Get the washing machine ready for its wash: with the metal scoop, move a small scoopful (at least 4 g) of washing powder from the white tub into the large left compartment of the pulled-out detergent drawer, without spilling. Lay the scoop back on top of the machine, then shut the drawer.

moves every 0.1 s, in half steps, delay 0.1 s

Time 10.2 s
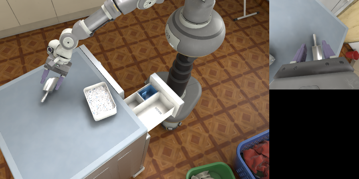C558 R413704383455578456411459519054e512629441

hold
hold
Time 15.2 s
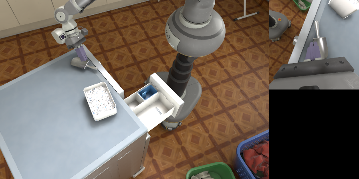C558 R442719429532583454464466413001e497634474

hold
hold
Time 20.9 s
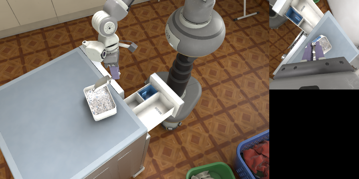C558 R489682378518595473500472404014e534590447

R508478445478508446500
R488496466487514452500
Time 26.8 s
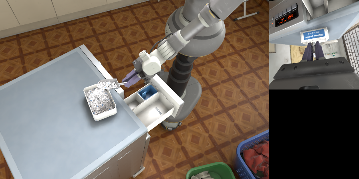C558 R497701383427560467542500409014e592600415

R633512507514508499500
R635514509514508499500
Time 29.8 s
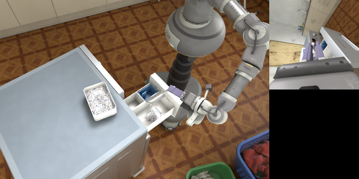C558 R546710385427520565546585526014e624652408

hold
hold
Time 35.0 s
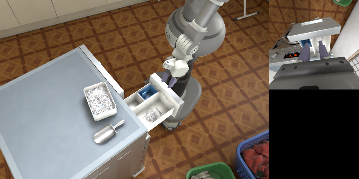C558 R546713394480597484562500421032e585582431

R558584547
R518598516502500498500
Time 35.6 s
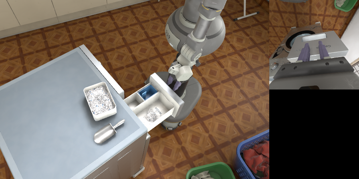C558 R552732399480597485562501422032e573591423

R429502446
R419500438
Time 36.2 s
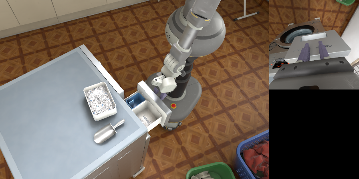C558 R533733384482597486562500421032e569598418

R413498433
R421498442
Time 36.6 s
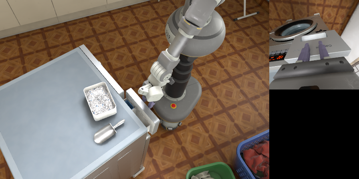C558 R520733374482597486562500421032e566605414

R461498470
R470498478
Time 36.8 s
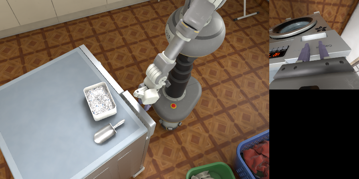C558 R516733370482597485562500421032e565608413

R482498485
hold
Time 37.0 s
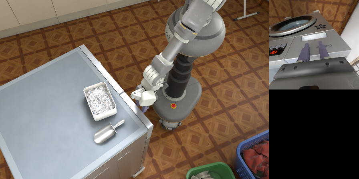C558 R513733369482597485562500421032e564610412

hold
hold
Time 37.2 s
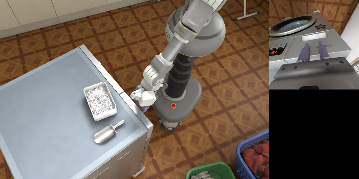C558 R513733369482597486562500421032e564610412

hold
hold
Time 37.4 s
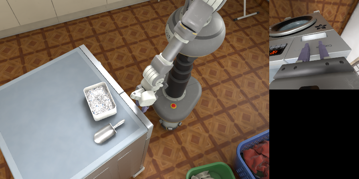C558 R513733369482597486562500421032e564610412

R515494511498500502540
R537488529498500502540
R562470548498500502540
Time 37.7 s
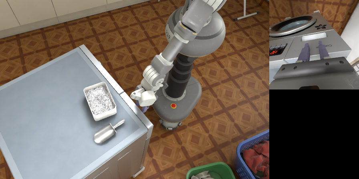C558 R513732369481597485562500421032e564610412

R574450557500500500540
R569426552500500500540
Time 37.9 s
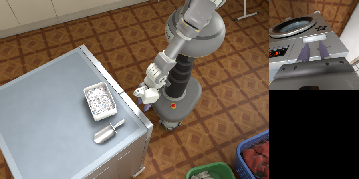C558 R518731372481597485562500421045e566605414

R557410543502500500528
R542412534
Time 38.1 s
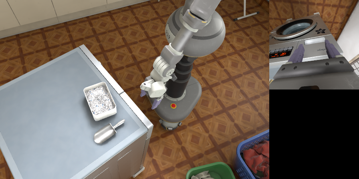C558 R524725377480597484562500421072e570598418

R530426526
R518454516
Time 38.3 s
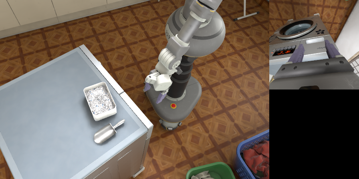C558 R528717380480597484562500422072e575592422

hold
hold
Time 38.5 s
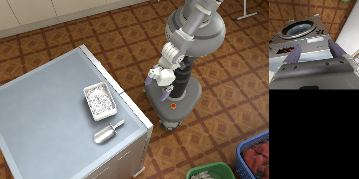C558 R530712382480597484562500422094e578588425

hold
R500498500
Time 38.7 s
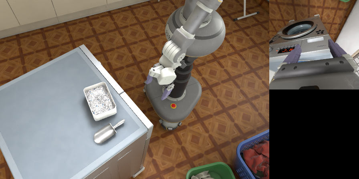C558 R530712382481597485562500421094e579587426

hold
hold
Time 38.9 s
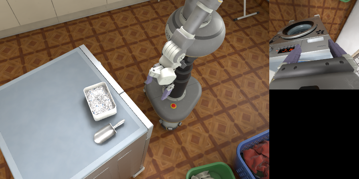C558 R530712382481597485562500421094e579588426

hold
hold
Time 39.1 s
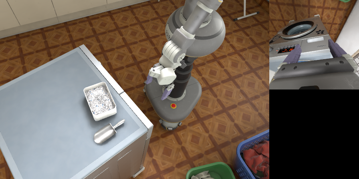C558 R530711382481597485562500421094e579588426

hold
hold
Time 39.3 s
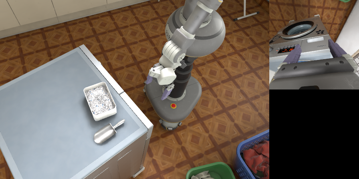C558 R530711382481597485562500421094e579588426

hold
hold
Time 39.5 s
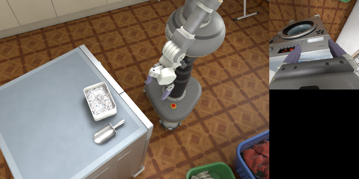C558 R530711382481597485562500421094e579588426

done
